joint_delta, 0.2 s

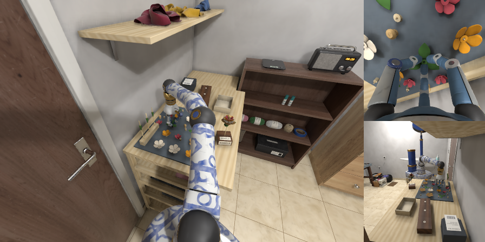R joints -130 -64 -123 52 -49 84 -69, 595 -294 892, -2 0 -100, 50 87 -1, 12, tips 0 -14 146, 12 7 146, -12 6 146. Torso joints 470. Base. Camera 6 98 1504, 60 -48 -65, -62 -78 0

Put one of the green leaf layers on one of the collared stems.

R494512507481504526495488t500503499i496497498m504498498 B500500500
